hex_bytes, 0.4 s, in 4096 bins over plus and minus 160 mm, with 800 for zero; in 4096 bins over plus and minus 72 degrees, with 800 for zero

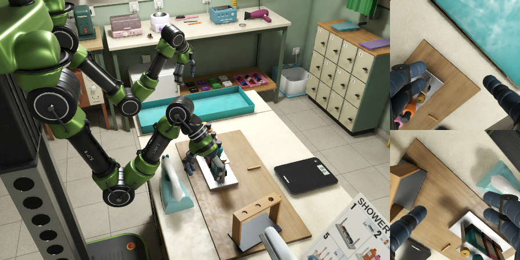R 5 744 774, 0 100 0, -90 0 43, 69, tips 0 -44 145, 12 42 146, -12 43 147. L -63 703 1353, 0 100 0, 58 0 81, 69, tips 0 44 146, 12 -43 147, -12 -43 147. Base. Camera 1006, -2 59 81, 100 3 0

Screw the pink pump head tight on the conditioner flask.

7FB80180080080080072080080080080080080080080080080080080080080080071C800800800800800800800800800800800800
